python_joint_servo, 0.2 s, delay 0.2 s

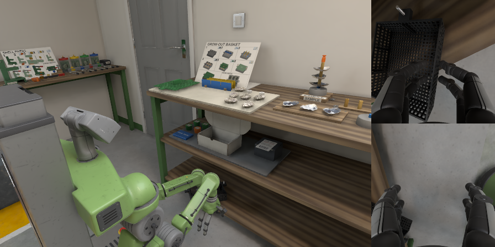R joints -3 -24 88 49 120 149 -58, 474 -177 259, 0 0 -100, -100 0 0, 126, tips 18 -74 147, 18 74 147, -18 74 147, -18 -74 147. L joints -23 22 37 36 10 -84 107, 690 7 174, 47 6 -88, -46 -84 -30, 22, tips 19 19 146, 18 -19 146, -18 -19 146, -18 19 146. Torso joints 32. Base. Camera -193 -705 1180, 65 65 -40, 69 -72 -6
right.servo_j([-0.051, -0.421, 1.545, 0.849, 2.086, 2.593, -1.007])
right.gripper.move(0.126)
right.move_thumb(0.018, -0.074, 0.147)
right.move_index(0.018, 0.074, 0.147)
right.move_middle(-0.018, 0.074, 0.147)
right.move_ring(-0.018, -0.074, 0.147)
left.servo_j([-0.395, 0.381, 0.652, 0.622, 0.169, -1.457, 1.860])
left.gripper.move(0.022)
left.move_thumb(0.019, 0.019, 0.146)
left.move_index(0.018, -0.019, 0.146)
left.move_middle(-0.018, -0.019, 0.146)
left.move_ring(-0.018, 0.019, 0.146)
torso.move(0.032)
base.move(0.000, 0.000, 0.000)

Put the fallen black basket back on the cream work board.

left.servo_j([-0.394, 0.407, 0.578, 0.593, 0.124, -1.357, 1.843])
